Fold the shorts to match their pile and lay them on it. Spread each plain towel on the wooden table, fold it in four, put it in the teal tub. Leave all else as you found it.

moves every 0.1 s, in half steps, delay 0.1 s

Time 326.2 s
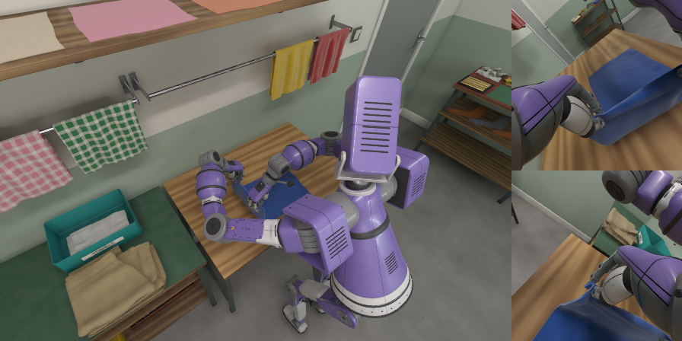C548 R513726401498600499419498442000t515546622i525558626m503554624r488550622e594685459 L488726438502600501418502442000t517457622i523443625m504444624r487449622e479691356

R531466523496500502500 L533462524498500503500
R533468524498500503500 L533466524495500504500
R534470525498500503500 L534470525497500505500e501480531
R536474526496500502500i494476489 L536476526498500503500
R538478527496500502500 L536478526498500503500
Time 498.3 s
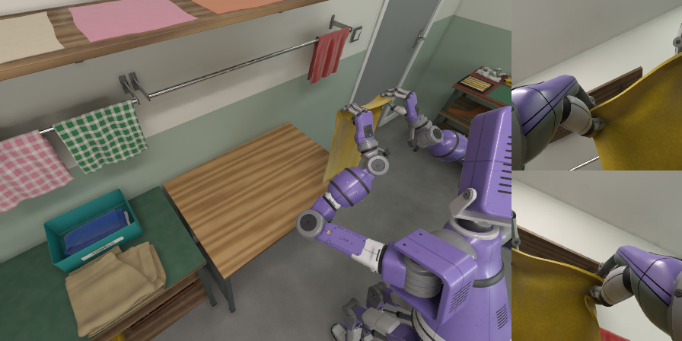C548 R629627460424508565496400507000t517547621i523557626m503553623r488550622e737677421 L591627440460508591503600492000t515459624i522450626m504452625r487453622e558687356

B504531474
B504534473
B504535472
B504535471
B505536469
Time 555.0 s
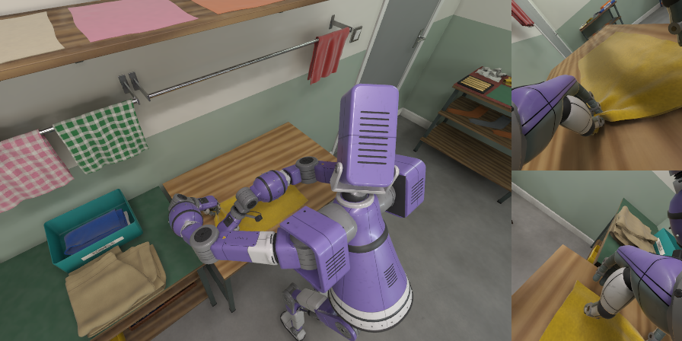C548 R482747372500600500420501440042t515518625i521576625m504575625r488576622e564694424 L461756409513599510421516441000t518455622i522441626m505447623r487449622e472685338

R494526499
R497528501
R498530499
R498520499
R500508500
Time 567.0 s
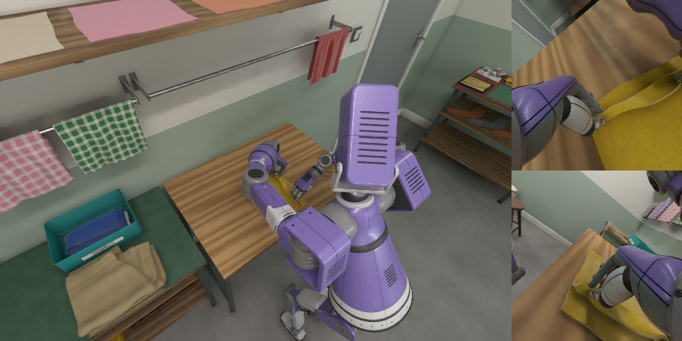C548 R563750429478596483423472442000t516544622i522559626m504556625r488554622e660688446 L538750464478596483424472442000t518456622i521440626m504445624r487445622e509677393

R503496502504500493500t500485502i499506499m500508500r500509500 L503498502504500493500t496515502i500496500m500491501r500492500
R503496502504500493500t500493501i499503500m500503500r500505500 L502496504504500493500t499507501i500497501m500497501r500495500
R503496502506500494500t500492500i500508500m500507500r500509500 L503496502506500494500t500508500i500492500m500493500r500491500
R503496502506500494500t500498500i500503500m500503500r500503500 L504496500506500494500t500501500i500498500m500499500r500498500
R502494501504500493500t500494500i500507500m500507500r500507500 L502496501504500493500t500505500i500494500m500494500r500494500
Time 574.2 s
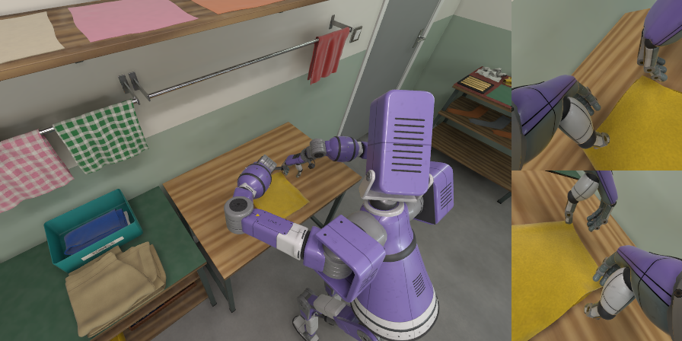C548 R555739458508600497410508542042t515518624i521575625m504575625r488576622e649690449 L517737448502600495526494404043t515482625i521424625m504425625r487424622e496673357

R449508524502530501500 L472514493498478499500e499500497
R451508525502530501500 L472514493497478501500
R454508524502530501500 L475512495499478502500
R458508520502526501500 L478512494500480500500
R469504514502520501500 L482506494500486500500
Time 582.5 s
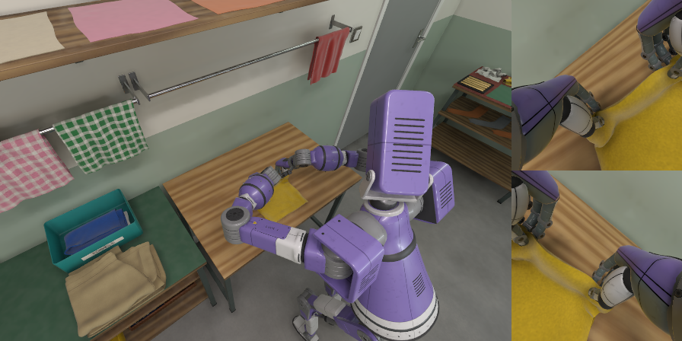C548 R543744458504600495436506576003t519544621i524562626m503561625r487555622e633698445 L514744436503600495556494417000t518455621i522439626m504445625r487448621e494677351

R510490487506500506500 L510492487505500503500e494492490
R514486483508500507500 L514486483508500507500
R517484478508500507500 L516482477509500508500
R520484474509500508500i496476490 L518484473510500506500
R519484472511500509500e525502501 L521486473512500507500
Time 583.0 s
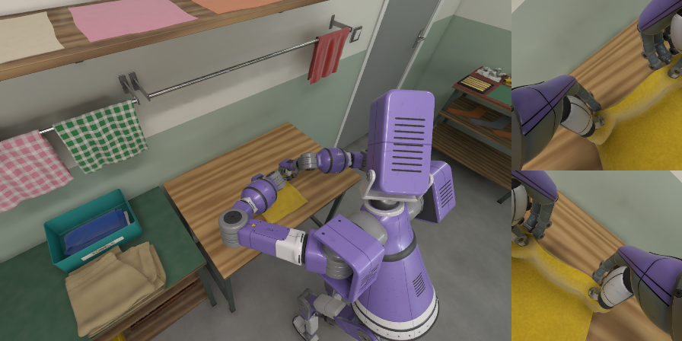C548 R547740453498600502436498577003t519544621i524562626m503561625r487555622e638699445 L517740432498600502556503417000t518455621i522439626m504445625r487448621e492676348

R522490471511500509500e526502499 L522490471511500509500
R522494471511500509500t499528484r500499500 L523494472511500509500
R523496472511500509500m501491496 L523496472511500509500
R523502469511500509500 L523500469512500507500
R522504471509500508500t498528484 L522504471512500507500e500512488
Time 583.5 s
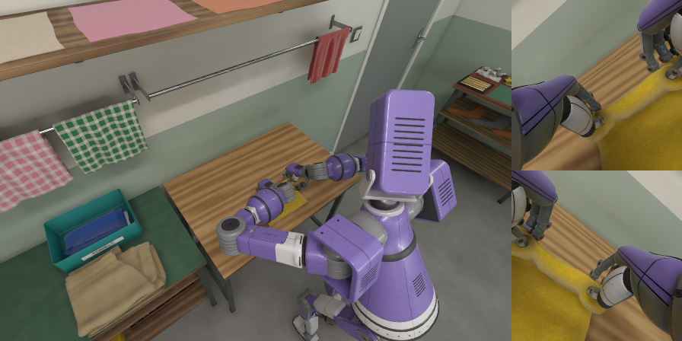C548 R552738446489599513437483576000t523544621i529562626m503557624r487555622e645700444 L523738424490599514555517418000t518454621i522439627m504444625r487448621e491679342

R521508473509500508500m501491496 L521510473509500508500
R520516474509500508500t498528484 L520516474509500508500
R519524476509500508500r500499500 L519522476509500508500r500501500
R519528476509500508500t498528484 L517528475509500508500
R516528477509498508500 L517528478510500506500
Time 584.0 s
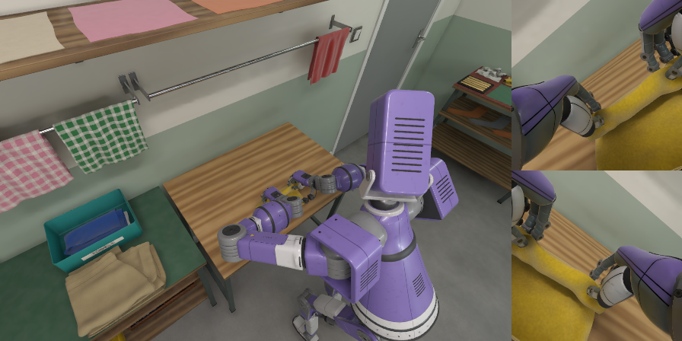C548 R558742439482596522439472574000t523545621i529562626m504557624r487554622e651705440 L528742417484596523553529421000t518454621i523439627m504444625r487448622e492684339

R515526479509498508500t498528484e519512488 L516526480510500506500
R513520482508500507500 L514522483509500505500
R510514487504500505500m501491496 L510516487507500504500
R507510492502500504500 L505508491
Ri490475490 L502504497
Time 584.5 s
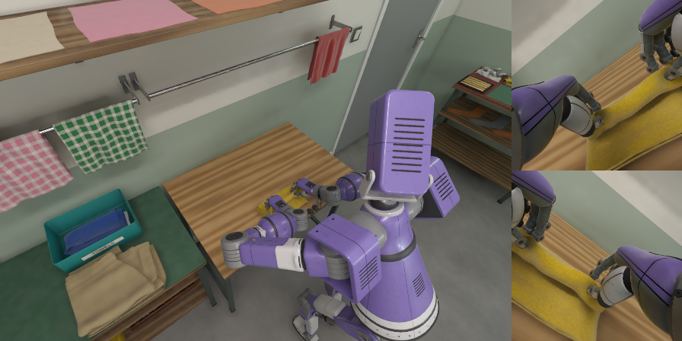C548 R561747434476593528440463571000t523546621i529562626m504557624r488553622e656709436 L531747413479593531552537423000t518454621i523439627m504444625r487448622e494692337

hold
Rt498528484
Rm501490495r500499500
R501500498499500497500t497526486i491477490m501491496r500499500 Lt501475486i497525489m501510495
R502500497496500495500t495513495i491483494m501495498r500502500 L502498497497500498500t499488495i498516494m501505498r500497500
R503498495494500494500t494493501i494494497m500503500r500508500 L503498495493500496500t497507502i498504498m500497500r500491500
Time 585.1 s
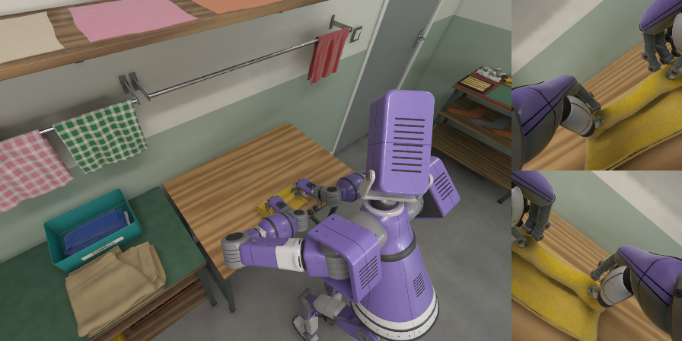C548 R561747434477593528440464572000t521546621i526563627m504557625r487553622e656709436 L532747412480593531552537423000t518454621i522439627m504444625r487448622e494692337

R503498495494500494500t495487503i497498499m500505501r500509500 L503498495493500496500t497514503i499500499m500494500e496488507
R503498495494500494500t495486502i498498498m500505500r500507500 L505498496493500496500t496515503i499501498r501493500e496488507
R504498498494500494500t496485502i498502499m500508501r500506500 L504498498493500496500t497515501i499496499m500492500r501493500
R502496497494500494500t499492500m501507500 L502498497493500496500t499506500i499496500m500496500r500496500
R503498495494500494500t500495500i500506500m500506500r500506500 L503498495493500496500t500505500i500494500m500495500r500494500
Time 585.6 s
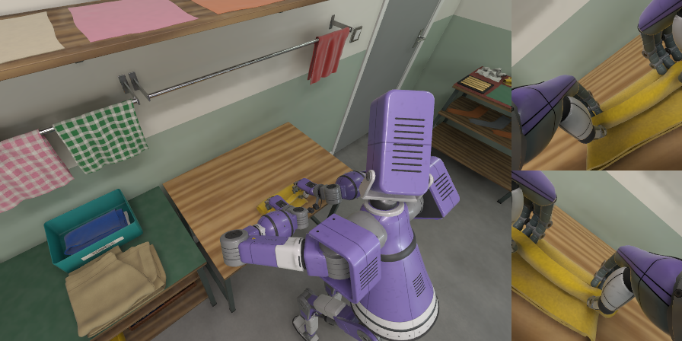C548 R562747433482596522439471573022t514527625i521563625m504565625r487564622e655709437 L533747411483596524553530421021t514472624i521437625m504435625r488436622e493690338

R503498495494500494500m500503500 L503496495493500496500m500497500
R503496495494500494500t501497500i500506500m500504500r500505500 L502496497493500496500t501504500i500494500m500495500r500494500
R502496497493500496500t501496500i500505500m500504500r500505500 L502498497492500493500m500496500
R502498497493500496500t500496500i500505500m500504500r500505500 L505498496492500493500t500505500i500495500m500495500r500495500
R504498498494500494500t500496500i500504500m500504500r500504500 L505496496493500496500t500504500i500496500m500496500r500496500
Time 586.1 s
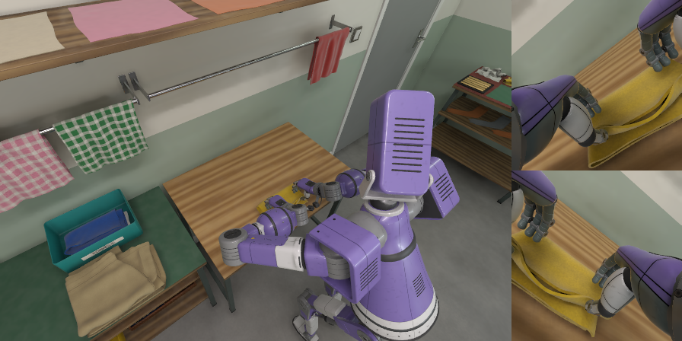C548 R563746431487598517437479575034t515522624i521572625m504572625r487572622e654708437 L534746409488598518555521419033t515477624i521429625m504429625r488429622e493688338

R504496498494500494500t500495500i500504500m500504500r500504500 L504496498493500496500t500505500i500495500m500495500r500495500
R502496497494500494500t500495500i500504500m500504500r500504500 L502498497493500496500t500504500
R503498495494500494500t500495500i500504500m500504500r500504500 L502498497493500496500t500505500i500495500m500496500r500496500
R503498495494500494500t500496500i500504500m500504500r500504500 L502496497493500496500t500504500m500496500r500496500
R502498497494500494500t500496500i500504500m500504500r500504500 L502496497494500494500t500504500i500496500m500496500r500496500
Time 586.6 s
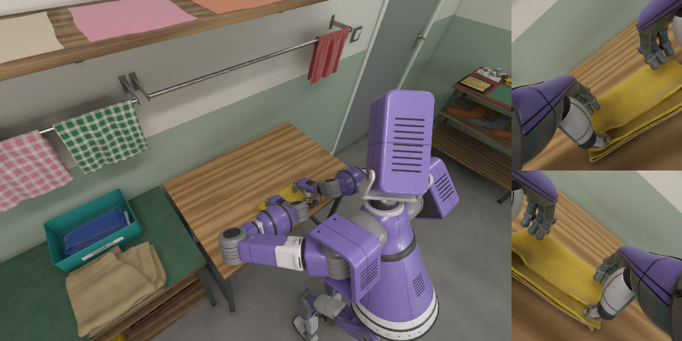C548 R564745430492599511436486576048t515515624i521578625m504578625r487578622e653707438 L535746408492599511555514418047t515484624i521422625m504422625r488422622e492687338

R502498497491500495500t500496500i500504500m500504500r500504500 L502498497494500494500t500504500i500496500m500496500r500496500
R502496497493500496500m500503500r500503500 L502498497493500496500t500504500i500496500m500497500r500496500
R504496498494500494500t500496500i500504500m500504500r500504500 L504498498491500495500t500504500i500496500m500496500r500496500
R502498497494500494500 L504498498491500495500t500504500i500497500r500497500
R501500498496500495500 L501498498495500497500
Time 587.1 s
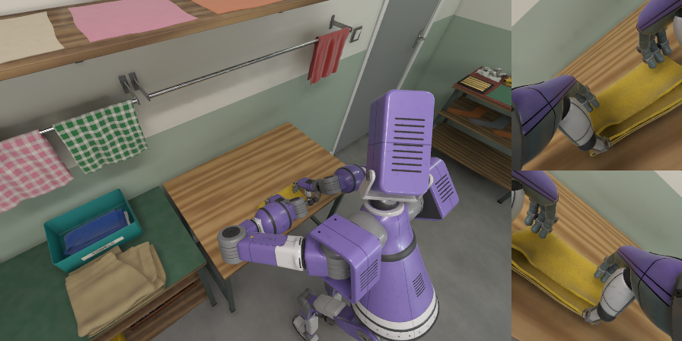C548 R565745429497600505436494577059t515510624i521584625m504584625r487584622e652706439 L536745407497600504556506417059t515490624i521416625m504416625r487416622e492685338

L501500498m500499500
hold
hold
hold
R501506498e502498501 L500506500502500501500e499498502
R502514497502502504500e505502499 L503514499503500502500
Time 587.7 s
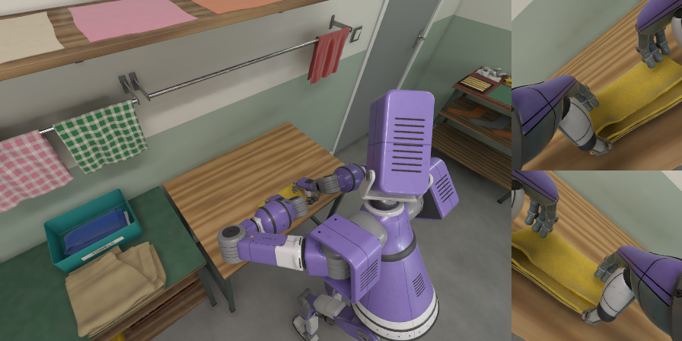C548 R565745428498600503436496577061t515509624i521585625m504585625r487585622e651706439 L536745407497600503556504417062t515492624i521415625m504415625r487415622e492685339

R499518497504502505500 L503516499503498502500
R500518496502500504500 L503516499503498502500
R499516497502502504500 L503516499503498502500
R501518498503502502500 L503518499503498502500
R503518499503502502500 L500516500503498502500
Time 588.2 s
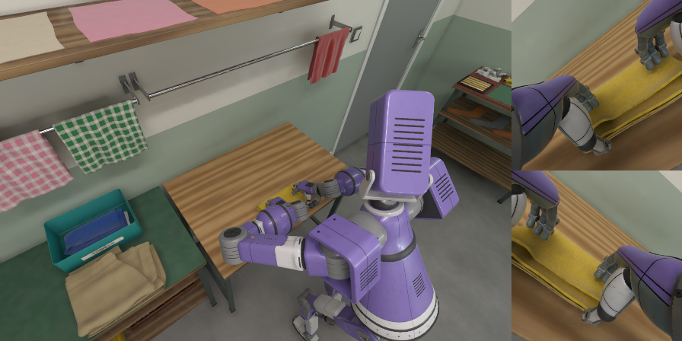C548 R565749428494600506437492577061t515509624i521585625m504585625r487585622e653708438 L537749407496600507556508418062t515492624i521415625m504415625r487415622e493688339

R499516497503502502500 L500516500502500504500
R500516500503500502500 L498518499502500504500
R500516500503500502500 L501518498502500504500
R500512500
L500504500
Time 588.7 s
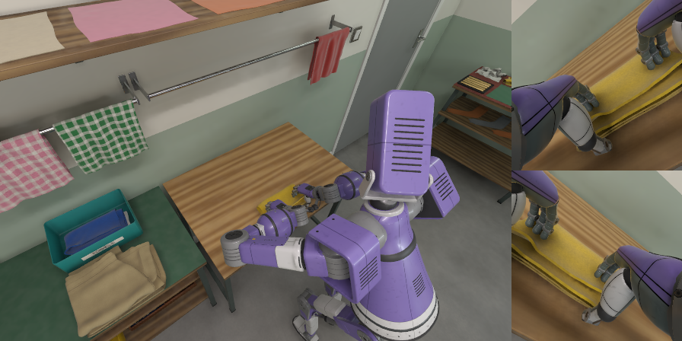C548 R565754428492599509437488577061t515509624i521585625m504585625r487585622e654709436 L537754407493599509556512418062t515492624i521415625m504415625r487415622e494691338

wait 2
Ri500501501 L500502500500498500500
R500502500
R500504500 L499504502
hold
R500504500 Li501500501
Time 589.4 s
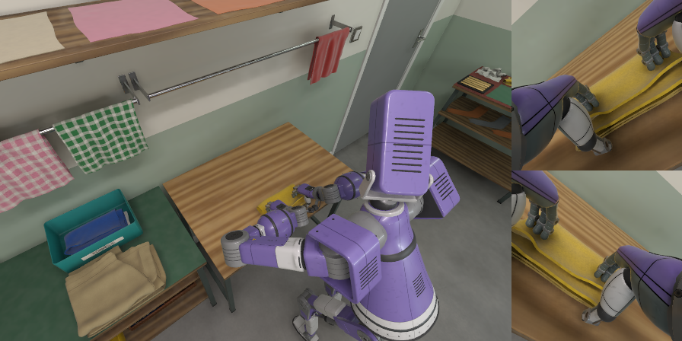C548 R565754427492599509437488577062t515508624i521585626m504585625r487586622e654710436 L537754407493599510557512418062t515492624i521415625m504415625r487414622e494692338

Rm500501500 L500504500
R499506502
hold
Ri500501499 L500504500
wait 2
L499504502i500499499
Ri501500500r500501500
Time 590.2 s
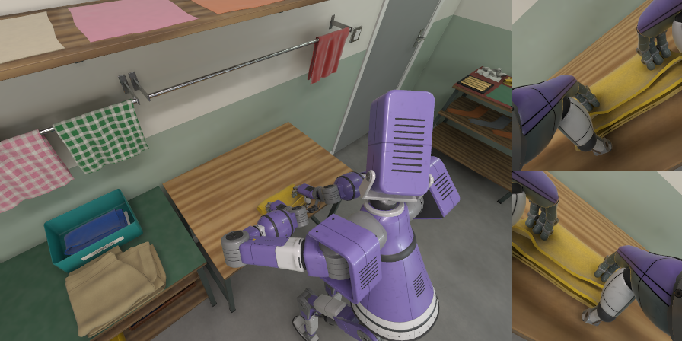C548 R565754428492599509437488577062t515508624i521585625m504585625r487586622e654710436 L537754407493599510557512418062t515492624i521415626m504415625r487414622e494692338

L500504500m500499501
Rm501500501 Li500499500
R500506500503502499500i500500501 L500506500502500501500r500499500
R500508500506502501500 L500508500504500505500
R500508500508500502500 L500508500504500505500
R500508500505500503500m500501500 L500508500502500504500
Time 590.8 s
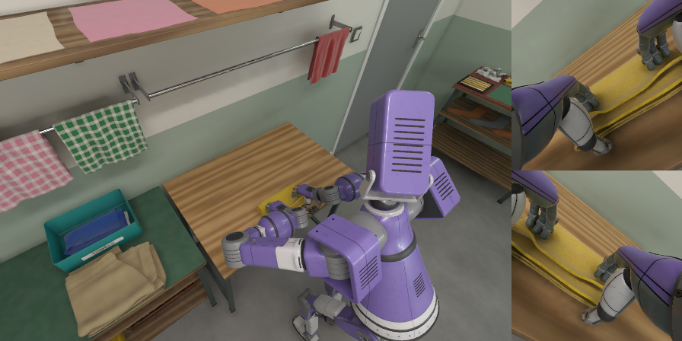C548 R565755428491599511438485577062t515508624i521585626m504585625r487586622e654710435 L536755407492599513556515419062t515492624i521415625m504415626r487414622e494692337

Ri500501500 L500508500501498503500
R499508502t500502500i500499500m500499500r500498500 L500508500501498503500t501498500i500502500m500501500r500502500
R499506502503502499500t501504500i500499500r500494500 L499508502t501494500i500504500m500502499r500507500
R498506503t501513500i500495500m500496500 L496508502501500503500t502486499i500508500m500505499
R497506505504502500500t502525497i499488499m500493499 L495506504t503473497i500515499m500508499
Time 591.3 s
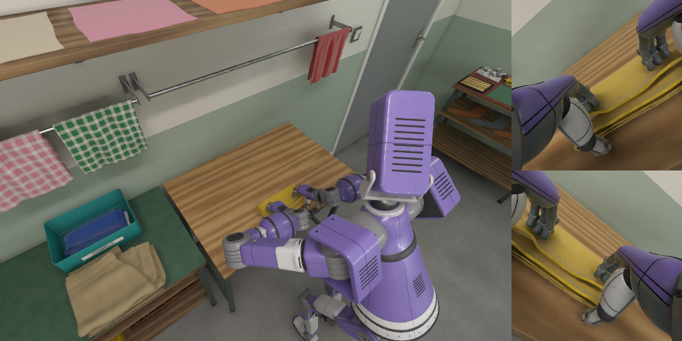C548 R565754427488598514438482576061t515508624i521585626m504585625r487584622e655711435 L537755407490598515556518419062t514492624i521416625m504415625r487416622e495693337

R497506505t502528495i499485498m500491498r500496500 L495504504502498504500t502471495i499517498m500510499r500504500
R497504501502500501500t499493500i500499499m500498500r500499500 L499504502t499508501i500499500m500501501r500499500
R499504502503500502500t499483502i501502500m500498501r500498500 L499506502501500503500t498518503i500495501m500500501r500501500
R498506503t499480503 L498504503502500504500t499517502i500493501r500499500
R497506505502502501500t500496501i500499501m500498501r500497500 Lt500504501i500498501m500502501r500502500
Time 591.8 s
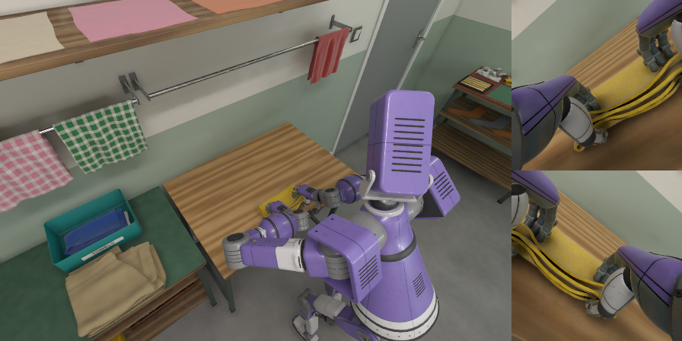C548 R565755428487598516438479576043t515520624i521577625m504579625r487579622e655711434 L536755408488598517555521419040t515479624i521424625m504422625r488421622e495694337

R497508505502502501500t500503500r500495500 L498508503502498501500t500502500r500502500
R498508503504502500500t501514498i500494499m500498499 L498508503502498504500t500499500i500502500m500503500r500503500
R498508503504502500500t502528494i500487497m500494498r500496500 L496508502502500504500t501496500i500502500m500501500r500506500
R497506505504502500500t504536488i499479495m500489497r500497500 L496506502502498504500t501487499i500506499m500503499
R498504503503500502500t503527490i499482496m500489498r500496500 L495506504504498505500t502475495i500513498m500506498
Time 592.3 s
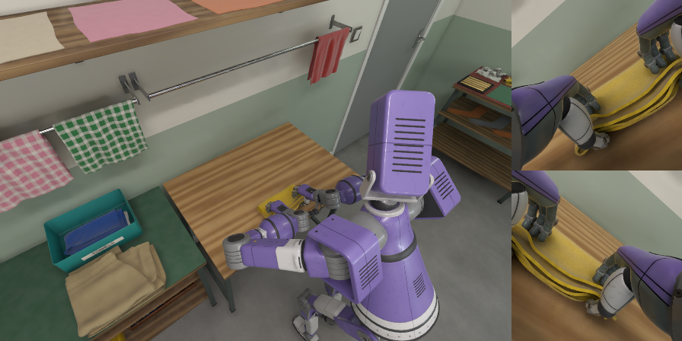C548 R564755429485597519439476575028t516530622i521572624m504575624r488573622e655712434 L535754408487597520555524420043t515482624i521424626m504425626r488425622e495694337

R498504503503502502500t501512496i500488497r500494500 L498504503504498505500t503465488i500521495m500511497r500503500
R498506503505502503500t500504500i500491499m500495500r500494500 L499504502504500505500t503470487i500520494m500512497r500505500
R498506503506502501500t499500501i500493499r500495500 L499506502504498505500t501485494i499514496r500506500
R498506503505502503500t498497502i500495500r500496500 L498506503504498505500t500493498i499511497m500507499r500505500
R498506503505502503500t498497501m500498500r500496500 L498506503504498505500t500496500i499509498m500505500r500504500
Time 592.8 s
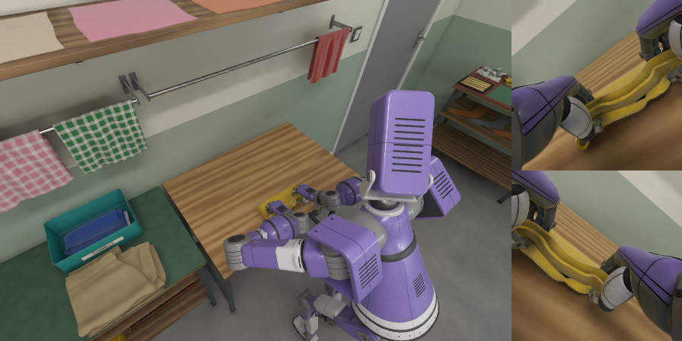C548 R563755430481596523439470574010t518541620i521565625m504567624r488566622e656712433 L535755410484596525554529421007t517456619i521434624m504433623r488433622e496696337

R498506503505502503500t498496502i500497500m500499501r500498500 L496506502504498505500t500498501r500504500
R498506503507502504500t498491503i500500501r500501500 L496506502506498506500t500496499m501504499
R498508503507502504500t498497501m500502501r500498500 L496506502506498506500i500508498m501504499r500503500
R498506503509502505500t500507498i500495499m500499500r500497500 L496506502508498507500t500493497i500509498m500505499
R497508505510500506500t501517495i500491497m500496499r500496500 L497506505509498508500t501484493i500514496m500507498
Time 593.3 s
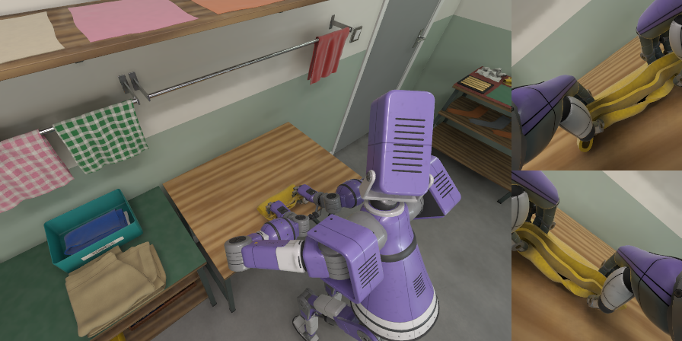C548 R562755431477593528441463572017t516532624i521564625m504565625r487564622e657713432 L534755410480593530553536423008t517459621i520436624m504436624r488438622e497697336

R497506505510500506500t502522492i499487495m500494498 L498506503509500508500t502478489i500517494m500509497
R500506504507502504500t503530486i499482493m500492497 L496506502506500506500t503475488i500519493m501509497r500501500
R500506504505502503500t503530485i499481492m500491497 L496506502502498504500t503475487m501510496r500502500
Rt504530484i499480492r500498499 Li498520493
Ri499479492m501491497r500497499 Lt502475487i498521492m500511496r500503500
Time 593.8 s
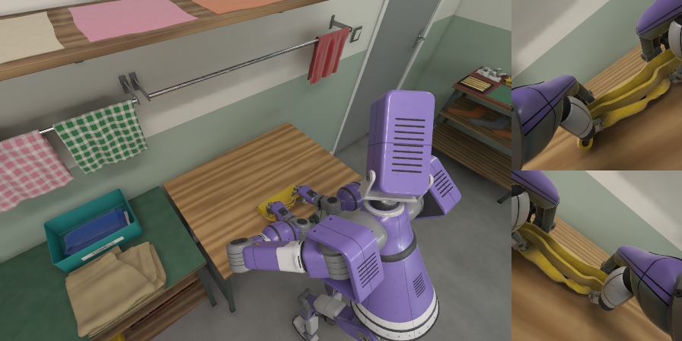C548 R562755432472589535443455569007t516540622i521562625m504563624r487561622e658715430 L533755411475589537551545426005t518457621i522437625m504437625r488440622e498699336

R498506503t504530484
Ri499478491m500490496r500497500 Lt503474486m501512496
Rt504531483r500496500 L497506501i498521492r500502499
Ri500477491
R501506503 Li498522492m500512495r500502499
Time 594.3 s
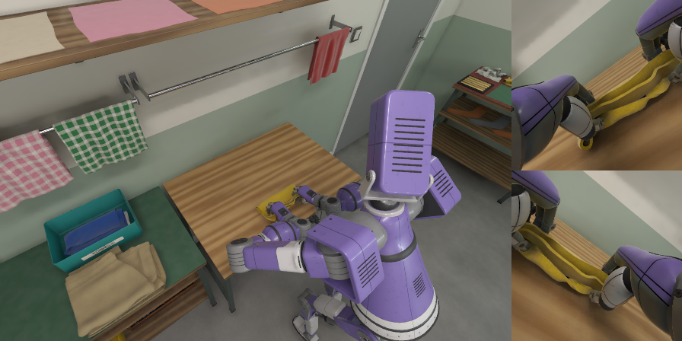C548 R561755432471589535443454569006t515540622i518562625m503562624r487560623e658715430 L533755411474589537551545427004t517457621i521438625m504438625r487441622e498700336

Lr500502500
Rm501490496 Lt502473485i498522491
Lm501512495r500503500
Lt503472485i499522491
L497508501
hold
Lm500513495
Li499523491
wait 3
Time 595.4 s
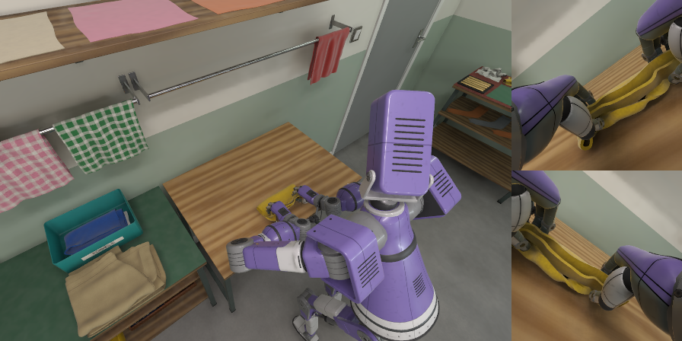C548 R561755432471589536443454569006t516540622i519562625m504562624r487560623e658715430 L533755412474589537550545427004t517457621i522439625m503439625r487443622e498700336

Lr500502499
L497506501t503471484
R498500503 L497502501
R497494505 L496496502
R499486506 L495488504
R496480507 L495480504m501513494r501502500
R496476507 L494474506i498523490
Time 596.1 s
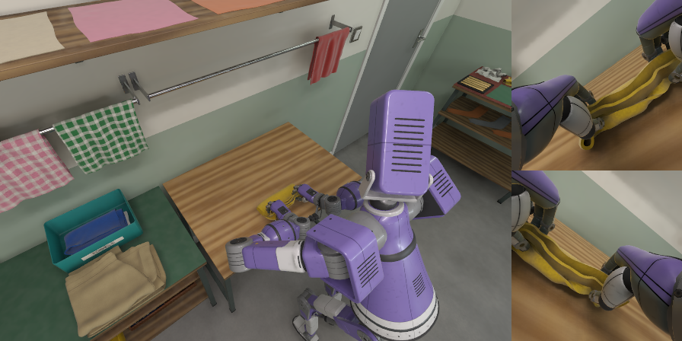C548 R561753433472589535443455569006t516540622i519561625m504561624r487559623e658714431 L533753412475589537551545426003t518457621i522438626m503439625r487444622e497699336

R495472509t504532483 L495472509r500501500
R492472509 L494472510e493482508
R491472511m501490496r501497499 L492474509t499470484i490521491r500501500e493482508
R491474511i501476490 L491474511i489520492e493484505
R491476511 L491474511i492522491e493486505
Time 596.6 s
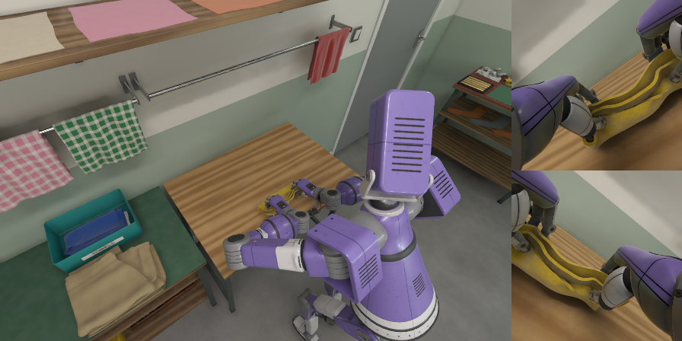C548 R559746435472589535443455569006t516541623i519562625m504561624r487559623e656712433 L531746414474590536551545426000t520456622i524438626m503444624r488446622e496695337

R491478511r500497499 L493476512i497526489m502509496r500501500
R492480509 L494480510t501471483
R493484508 L495484509
R495490504 L497490505
hold
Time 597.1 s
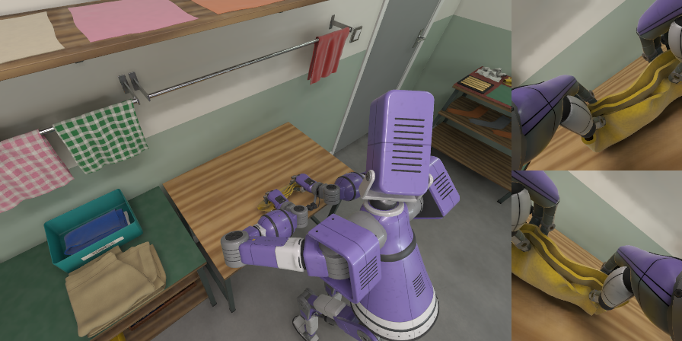C548 R557740438472589535443455569006t516540623i519562625m504561624r487559622e655710435 L529740417475590537551545426000t520456622i524438626m504444624r488447622e494692337

hold
R500500500
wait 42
R498492503e493492508 L496492502
R493484508 L492484507502498501500
R489474512500500500500 L489474512
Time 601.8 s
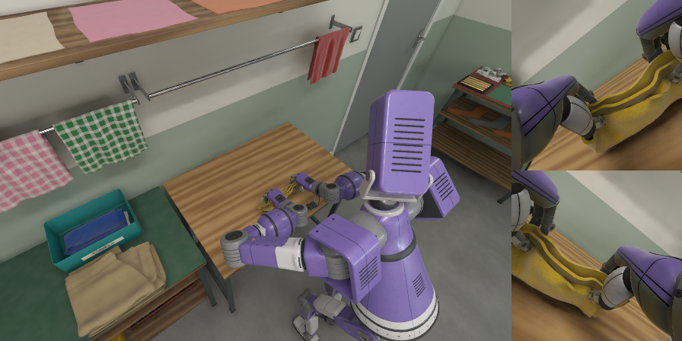C548 R557739438472589536443455569006t516540623i519562625m504561624r487558622e654710436 L529738418474589537551545427000t520456622i524438626m504444624r488447622e494691337

R488466514 L488466514501500503500
R486458517502500501500 L484458516e492474507
R484456516 L482456515502498501500e490470506
R482456515503500502500 L483456513503498502500
R482460511 L483460509503500502500
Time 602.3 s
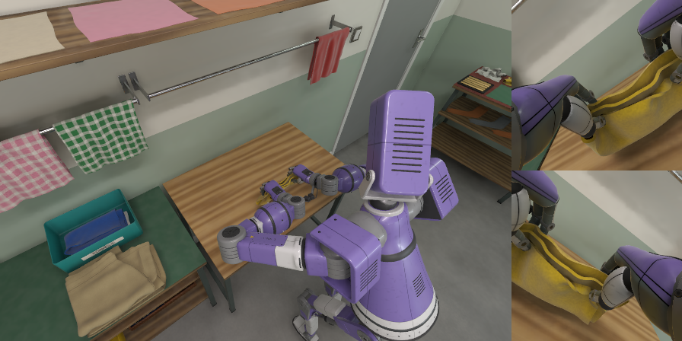C548 R553728443471589536444454568006t516540623i519562625m504561624r487558622e650706439 L524728422473588538551547428000t520456622i524438626m504444624r488447622e492685338

R479462504502500504500 L478462501505500503500
R474464497504498505500 L472464496504500505500
R469466489507498504500e462494506 L469468489504502505500
R462468485505500503500 L463468483505500503500
R459468483504500505500 L458468480505500503500e487470451
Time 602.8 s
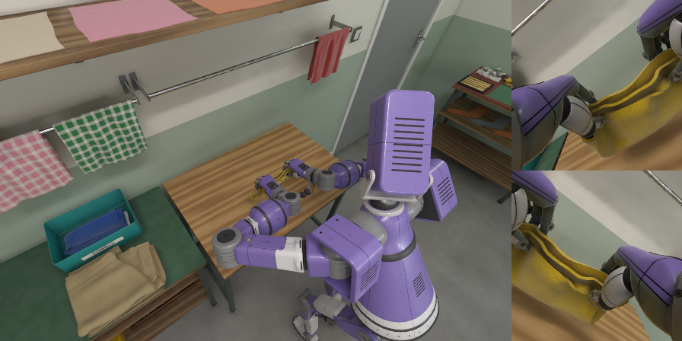C548 R546718442468586539444449566006t516541623i519562626m504561625r487558622e643704441 L517718421470586542549551429000t520456622i524437626m504444624r488447622e489680333

R458470480504500505500m500489496 L459468479505502503500e489470447
R458468480504498505500 L459470479505502503500e493474445
R458470480505498503500 L458470480505500503500m501510496e494478446
R461466484507500504500t504532482 L461466484507500504500e498478452
R463468488506500506500 L463466488507500504500
